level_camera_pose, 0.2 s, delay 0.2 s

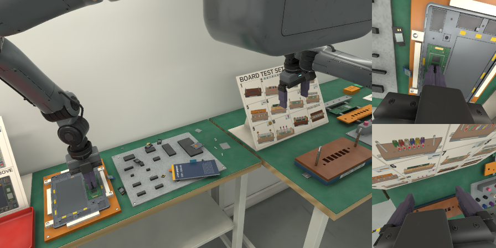R 393 413 881, 18 98 10, 89 -20 42, 94. L -345 561 622, -1 100 2, -89 1 -46, 4. Base. Camera 587, -3 49 87, 100 6 0
R598603470518598510589480542094 L414640405499600502411501454004 B500500500

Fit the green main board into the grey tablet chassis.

L414640405499600502411500454000
